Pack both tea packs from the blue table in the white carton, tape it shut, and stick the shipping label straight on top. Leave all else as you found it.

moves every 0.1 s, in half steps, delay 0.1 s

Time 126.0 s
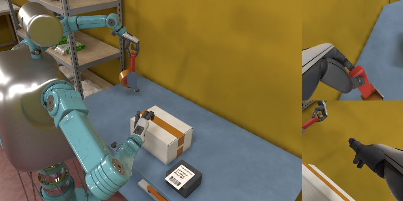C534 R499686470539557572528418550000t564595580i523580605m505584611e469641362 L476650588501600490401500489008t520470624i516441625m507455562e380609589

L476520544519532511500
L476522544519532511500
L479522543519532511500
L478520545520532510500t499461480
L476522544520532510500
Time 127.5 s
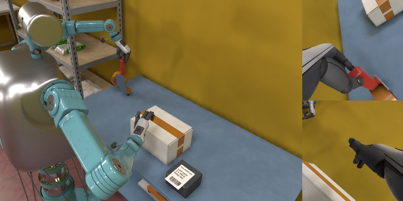C534 R499686470539557572528418550000t564595580i523580605m505584611e469641362 L460665599488597522408480535008t518470624i516441625m507455562e374614592

L467532419493492500500
L468540418487490502500
L468550418482488503500e476514504
L468558418477488503500e482518503
L469566420473490502500
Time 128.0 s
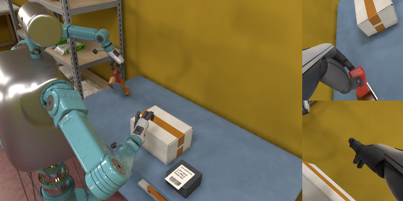C534 R499686470539557572528418550000t564595580i523580605m505584611e469641362 L451674578487598513406484528008t516470624i516441625m507455562e365617593

L469574423471490501500
L472578427469492500500
L476582432469496500500
L479588438468498499500
L480592444468502499500e499552495
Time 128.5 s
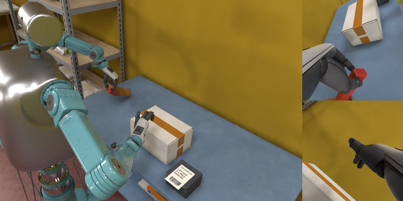C534 R499686470539557572528418550000t564595580i523580605m505584611e469641362 L444694557487598488404490524007t514470624i516440625m507455562e361627594

L481598451468506499500e503556490
L485600458471510499500
L488598465478512498500
L492588472482514499500
L496566484489516498500t512462481i507536478
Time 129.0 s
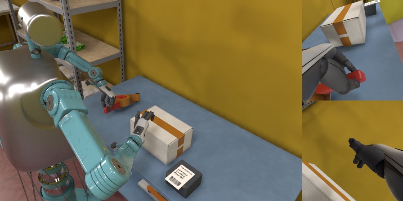C534 R499686470539557572528418550000t564595580i523580605m505584611e469641362 L439718544486592464405498531005t508469623i516442625m507455562e362643590

L498546492497514498500
L499522497
hold
Lt511464483
hold
hold
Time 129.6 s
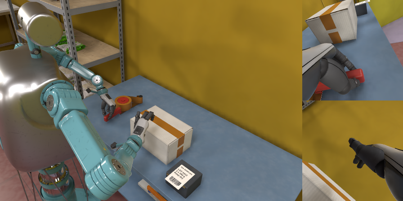C534 R499686470539557572528418550000t564595580i523580605m505584611e469641362 L438728541484591462408500539006t510467623i516439626m507455562e364651587

L498504499499492502500t512464482
L498504499499480502500
L496504500500472500500e488482509
L496502500498468499500t514465483
L496502500498468499500
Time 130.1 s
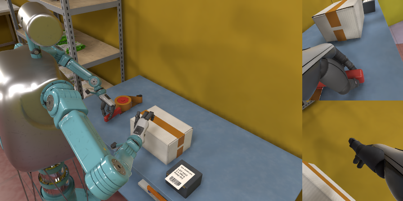C534 R499686470539557572528418550000t564595580i523580605m505584611e469641362 L439729541489591460403500526005t508467622i517439626m507455562e363649588

L495502497497468501500
L496502495497470501500t517465483i507539477
L494502494497470501500
L496502500500476500500t519465483
hold
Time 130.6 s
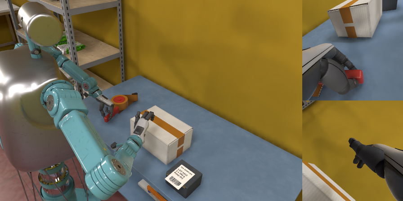C534 R499686470539557572528418550000t564595580i523580605m505584611e469641362 L438728540499591458400500501005t507466622i517439626m507455562e358650588

Lt520465482
hold
hold
Rt500500501i500500501
Rt509488508i499504508m500502502 Lt520465482
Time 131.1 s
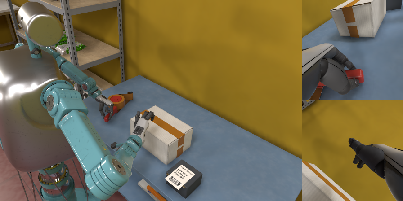C534 R499686470539557572528418550000t565595580i523580605m505584611e469641362 L438728540501591458400500499005t509467622i516438626m507455562e356652588

Rt510458527i499512517m500507507
Rt490428540i498520517m499512510
Rt451411535i499519510m499518511
Rt444432518m499512506
Rt461463503m500507503
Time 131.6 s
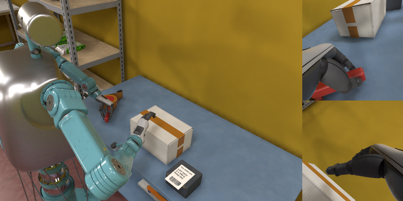C534 R499686470539557572528418550073t546514625i522604624m504601623e469641362 L439728540501591458400500499007t516468623i516439626m507455562e356652588

Rt486483497i499501500m500504501 Li509538478
Rt492493498
hold
Rt496502500i500499500m500499500 Lt507463482i508535480
Rt499510501i500494501m500493500 L499500502499498502500t503481494i503518493
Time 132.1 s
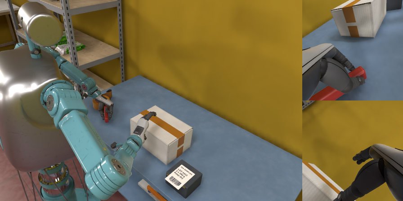C534 R499686470539557572528418550096t516488623i521606624m504607625e469641362 L438729540501591458400501498007t521469624i516440625m507455562e355652588

Rt500512501i500489501m500487500 Lt499500500i500499500
Rt500514500i500491500m500487500 Lt500501500
Rt500512500i500493499m500488500 Li500499500
Rt500512500i500492499m500488500 Lt500501500i500499500
Rt500514500i500490499m500488500 Lt500502500i500498500
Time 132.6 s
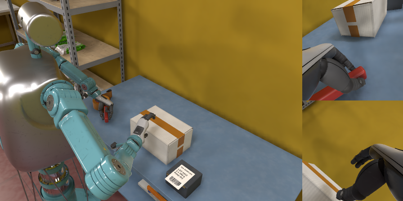C534 R499686470539557572528418550069t515507624i521591626m504590625e469641362 L438729540501591458400500497011t521472624i515437626m507455562e355652588

Rt500513500i501489500m500488500 Lt498508500i500491500m500500502
Ri501488500m500489500 Lt496513500i500486500m500501507
Rt500502500i500490500m500495500 Lt496510500m500501506
Rt500502500i500495500m500496500 Lt497505500m499500506
Rt500502500i500498500 Lt498501500m499500506
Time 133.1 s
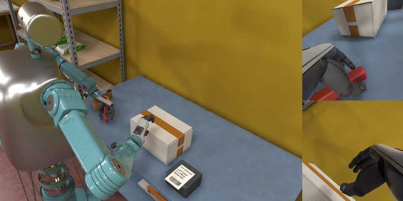C534 R499686470539557572528418550040t515520624i521574625m504575625e469641362 L438729540501591458400500497029t517484624i515424626m507456568e355652588

Rt501517496i500490498m500494498
Rt500503500i500497500m500499500
Rt500497501i500501501
Ri500504501
Ri500502500
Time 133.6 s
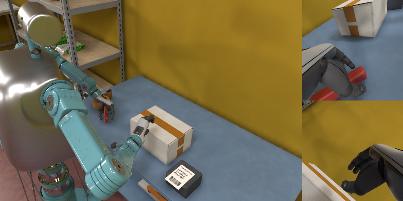C534 R499686470539557572528418550032t516524624i521571626m504572625e469641362 L438728540501591458400500497030t516484624i515423626m506456574e355652588

hold
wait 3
L500488504
L501470514
L499452521
L498442522
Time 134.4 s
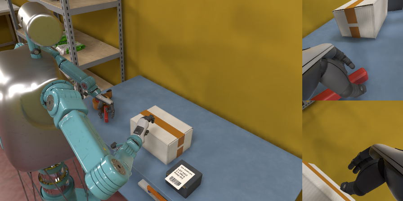C534 R499686470539557572528418550035t515522625i521572625m504572625e469641362 L438726542501591458400500497030t516484624i515423626m506456574e355650588

L499434518e486454515
L499424513e486452515
L501416510
L500414507
L500406504
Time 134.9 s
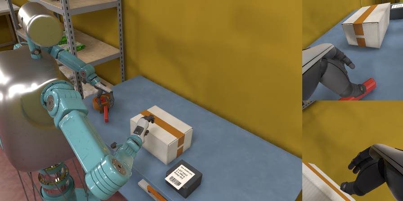C534 R499686470539557572528418550035t515522625i521572625m504572625e469641362 L438708546501591458400500497030t516484624i515422626m506456574e351639592

L499396502
L500388500
L501388498
L501416498e493464503
L500460500
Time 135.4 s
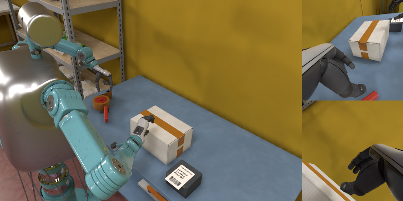C534 R499686470539557572528418550035t515522625i521572625m504572625e469641362 L438680547501591458400500497030t516484624i515422626m506456574e346628593

hold
hold
hold
hold
L500506500t500499500i500501500
L499538502500496500500
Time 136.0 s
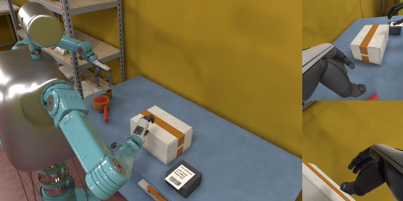C534 R499686470539557572528418550035t515522625i521572625m504572625e469641362 L438675547501591458400500497030t516484624i515422626m506456574e346625593

L495574504500492500500
L494594506500490500500
L494598506500490500500
L492598505501492498500
L493596503501492498500
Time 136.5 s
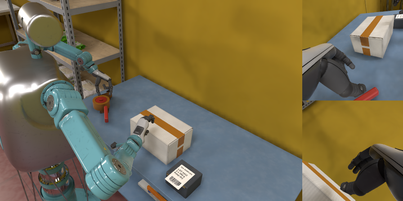C534 R499686470539557572528418550035t515522625i521572625m504572625e469641362 L437693548503591458400499491029t516483624i515423626m506456574e346633593

L496596500500492500500
L498594492500492500500e514548488
L500590481
L503582472
L504570470
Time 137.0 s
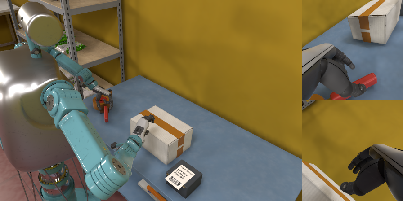C534 R499686470539557572528418550035t515522625i521572625m504572625e469641362 L436718546506591458401500485029t516483624i515423626m506456574e349645590

L504556474
L502534485
L501512494
Lm500500501
Lm500500502
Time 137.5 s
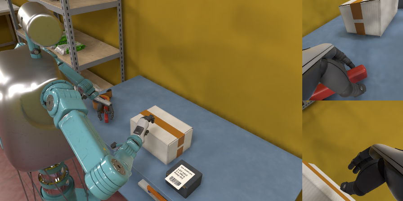C534 R499686470539557572528418550035t515522625i521572625m504572625e469641362 L437730541507591458401500485029t516483624i515423626m506456573e351655586

hold
Lt499495500i499506500
Lm500500501
Li500506500
Lt500496500i500507500
Lt500496500i500507500
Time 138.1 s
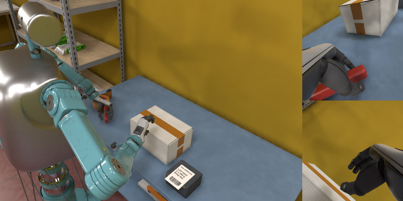C534 R499686470539557572528418550035t515522625i521572625m504572625e469641362 L437729541507591458401500485022t515479624i515428626m506457573e351655586

Lt500496500i500507500
Lt500496500i501507500
Lt500496500i501507500
Lt500495500i500502499
Lt500495500
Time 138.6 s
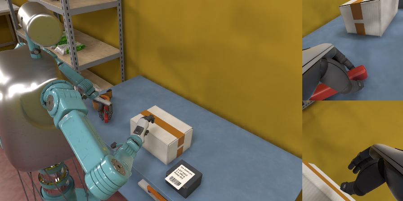C534 R499686470539557572528418550035t515522625i521572625m504572625e469641362 L437729541507591459401501485012t515473624i516437626m506457573e351655586

Lt500493498i501511497
Lt502479492i505526490m500500498
Lt504465484i508538480m500500497
Lt505460481i509540477m500500497
Lm500500497
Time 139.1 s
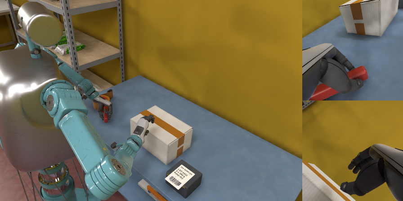C534 R499686470539557572528418550035t515522625i521572625m504572625e469641362 L437729541507591458401500485007t515471624i516441625m506456571e351655586

Lm500500497
Lm500500497
Lm500500497
hold
Lm500500497
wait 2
Lm500499498
hold
L500502500500506500500
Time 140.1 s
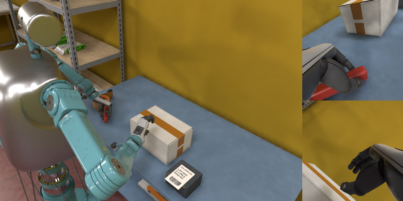C534 R499686470539557572528418550035t515522625i521572625m504572625e469641362 L437729541507591458401500485007t515471624i516441625m506456564e351655586

L502502501500518500500
L503502502499526502500
L504500500499528502500
L505500499500528500500
L505500496500526500500
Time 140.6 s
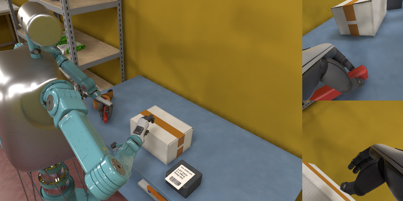C534 R499686470539557572528418550035t515522625i521572625m504572625e469641362 L437730541500590457400500500008t518471624i516442625m506455563e359647589

L506502501500524500500e627400495
L506500509502522501500t500460480i508537478e609416486
L504500509502524501500e568454485
L501500503501526503500e541482487
L503500499501528503500t498459480e533490487
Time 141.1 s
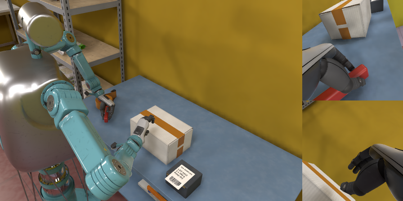C534 R499686470539557572528418550035t515522625i521572625m504572625e469641362 L439730542492591459402501521008t521472625i516443625m506455563e382630589

L505500499501530503500e532494486
L504500500499530502500
L502502501499524502500t497459480e526498488
hold
Lt496463482i507533481
